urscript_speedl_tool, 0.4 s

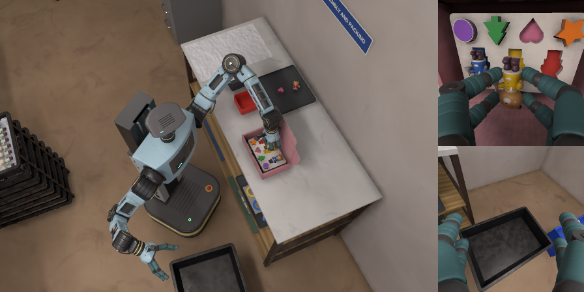R -263 1583 247, 79 53 -30, -23 -20 -95, 112, tips 19 -66 131, 19 66 131, -19 66 131, -19 -66 131. L 212 1629 823, 7 99 -11, -38 13 92, 19, tips 19 19 130, 19 -17 129, -19 -21 131, -19 21 130. Base. Camera 2519, -3 89 45, 100 3 0

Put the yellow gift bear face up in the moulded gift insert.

speedl(in_tool([0.000, 0.000, 0.000, 0.00, 0.00, 0.00]), a=5) # right
rq_move(0) # right
set_thumb([0.000, 0.000, 0.000]) # right
set_index([0.000, 0.000, 0.000]) # right
set_middle([0.000, 0.000, 0.000]) # right
set_ring([0.000, 0.000, 0.000]) # right
speedl(in_tool([-0.005, 0.008, 0.063, 0.14, 0.02, -0.01]), a=5) # left
rq_move(245) # left
set_thumb([0.000, 0.000, 0.000]) # left
set_index([0.000, 0.000, 0.000]) # left
set_middle([0.000, 0.000, 0.000]) # left
set_ring([0.000, 0.000, 0.000]) # left
set_base([0.000, 0.000, 0.000])
